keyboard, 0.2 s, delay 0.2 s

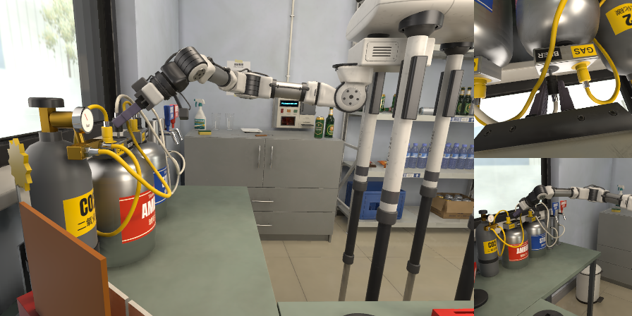R -285 65 657, -75 63 -18, 24 2 -97, 20. Base. Camera 390, 1 22 98, 100 -3 0

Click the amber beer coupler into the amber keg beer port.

> f9 x20
